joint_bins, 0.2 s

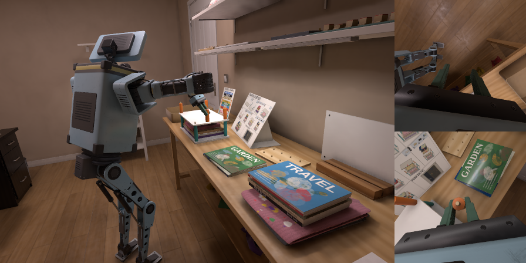R joints 124 69 -108 131 68 -110 136, 384 -417 217, 12 -56 -82, -98 -21 0, 23. L joints 106 66 -65 126 104 -107 -29, 361 299 292, 0 -2 -100, 100 -2 0, 50. Torso joints 469. Base. Camera -669 -1200 535, 73 61 -31, 62 -78 -7

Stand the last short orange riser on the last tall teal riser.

144 97 116 127 153 129 158 0 128 128 128 128 128 128 128 117 128 128 128 128
